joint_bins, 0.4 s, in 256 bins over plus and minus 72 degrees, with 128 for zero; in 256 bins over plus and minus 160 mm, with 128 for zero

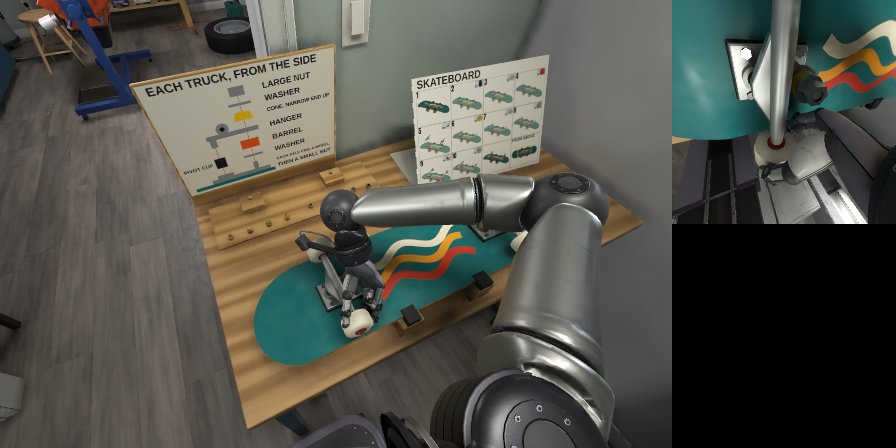R joints 96 62 68 118 -67 -97 113, 281 -152 104, -74 49 -47, -2 -71 -71, 48, tips 13 7 104, 20 67 105, 5 67 105, -9 36 47. Torso joints 788. Base. Head -25 52. Camera 119 -34 634, 56 -26 -79, -42 -91 0

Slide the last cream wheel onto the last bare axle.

128 128 128 127 128 128 128 105 128 128 128 128 128 128 128 128 128 128 128 128 128 128 128 128 128 128
